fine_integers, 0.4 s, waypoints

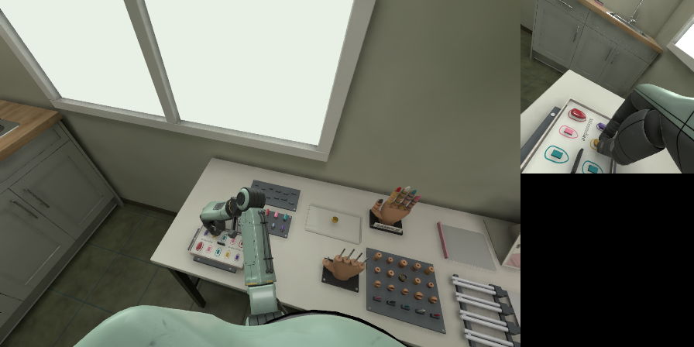R 292 453 47, -12 1 -99, -31 95 5, 0, tips 20 49 148, 22 63 150, 8 52 86, -13 48 77. Base. Head 41 49. Camera 89 51 847, 50 44 -75, 66 -75 0
29193,45341,4733,4826,-29838,-485,0,1963,4943,14846,2231,6312,15027,794,5173,8617,-1325,4841,7653,0,0,0,7188,8485

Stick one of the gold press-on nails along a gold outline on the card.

29183,45336,4101,4914,-29927,-435,0,2054,6234,14355,2421,5118,14533,796,5212,7957,-1324,4897,7143,0,-1,14,7168,8487
